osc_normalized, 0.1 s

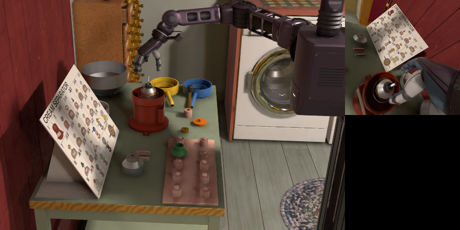R 581 -343 214, 0 2 -100, 86 50 1, 68, tips 12 -1 105, 20 79 106, 5 80 105, -8 34 55, -18 33 50. Base. Camera 418 1341 892, 4 -89 -45, -100 -5 2

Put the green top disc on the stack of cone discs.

[-0.003, -0.002, 0.052, 0.000, 0.000, 0.000, -0.68, 0.000, 0.000, 0.000, 0.000, 0.000, 0.000, 0.000, 0.000, 0.000, 0.000, 0.000, 0.000, 0.000, 0.000, 0.000, 0.000, 0.000, 0.000]
